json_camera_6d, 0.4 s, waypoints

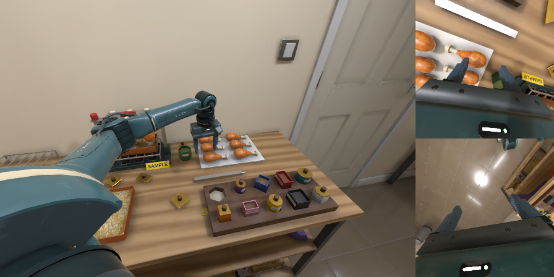R 499 197 56, 0 82 57, -83 -32 46, 110. L -8 43 688, 0 83 56, -95 17 -26, 69. Base. Head 34 34. Camera 524, 0 -82 -57
{"right": {"position": [0.499, 0.197, 0.056], "rotation": [-0.565, 0.468, -0.680, -0.825, -0.321, 0.465], "gripper": 0.110}, "left": {"position": [-0.008, 0.043, 0.688], "rotation": [0.308, 0.532, -0.789, -0.951, 0.172, -0.255], "gripper": 0.069}, "base": [0.000, 0.000, 0.000], "head": [0.599, 0.602]}

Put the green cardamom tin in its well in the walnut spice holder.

{"right": {"position": [0.499, 0.196, 0.056], "rotation": [-0.564, 0.468, -0.680, -0.825, -0.320, 0.465], "gripper": 0.110}, "left": {"position": [-0.102, 0.028, 0.750], "rotation": [0.655, 0.422, -0.626, -0.755, 0.368, -0.542], "gripper": 0.069}, "base": [0.000, 0.000, 0.000], "head": [0.599, 0.602]}
